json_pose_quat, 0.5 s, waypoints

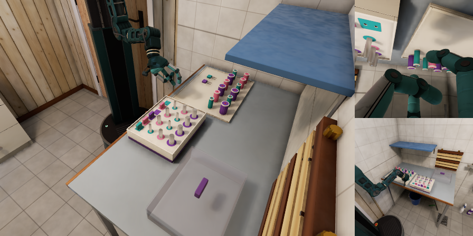R 539 111 954, 51 45 -73, -36 89 29, 43, tips 0 30 106, 26 15 153, -25 15 152. Base. Camera 1219 -283 1468, -62 39 -68, 50 87 4
{"arm": {"position": [0.539, 0.111, 0.954], "rotation": [0.306, -0.126, 0.922, 0.200], "gripper": 0.043, "thumb": [0.000, 0.030, 0.106], "index": [0.026, 0.015, 0.153], "middle": [-0.025, 0.015, 0.152]}, "base": [0.000, 0.000, 0.000]}

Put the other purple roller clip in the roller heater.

{"arm": {"position": [0.505, 0.183, 0.947], "rotation": [0.289, -0.442, 0.845, 0.091], "gripper": 0.042, "index": [0.026, 0.015, 0.152], "middle": [-0.025, 0.014, 0.152]}}
